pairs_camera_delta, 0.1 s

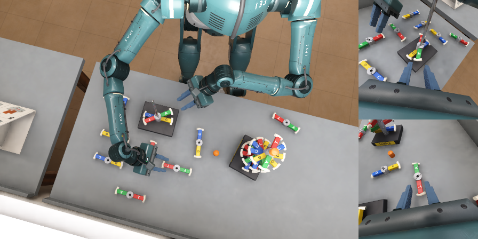R -60 176 1032, 67 32 67, -26 95 -19, 33. L 13 -63 1020, -66 40 64, -37 -91 19, 30. Base. Camera 1110, 1 -20 -98

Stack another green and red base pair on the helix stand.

R: position x=+5 y=+3 z=+11 grip=-3 | L: position x=+0 y=+0 z=+0 | base forward=+0 left=+0 turn_left=+0.0
